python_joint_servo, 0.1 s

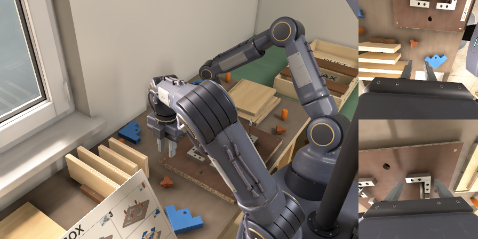R joints 9 43 6 86 -27 66 13, 479 -257 55, -24 0 -97, 0 -100 0, 84. L joints -7 26 16 99 -28 67 -55, 443 119 190, 0 0 -100, -100 1 0, 31. Torso joints 462. Base. Camera -63 738 908, 48 -64 -60, -80 -60 1
right.servo_j([0.151, 0.756, 0.098, 1.508, -0.470, 1.157, 0.220])
right.gripper.move(0.084)
left.servo_j([-0.128, 0.450, 0.283, 1.720, -0.484, 1.169, -0.960])
left.gripper.move(0.031)
torso.move(0.462)
base.move(0.000, 0.000, 0.000)

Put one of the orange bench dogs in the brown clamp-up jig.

right.servo_j([0.126, 0.678, 0.110, 1.485, -0.442, 1.262, 0.205])
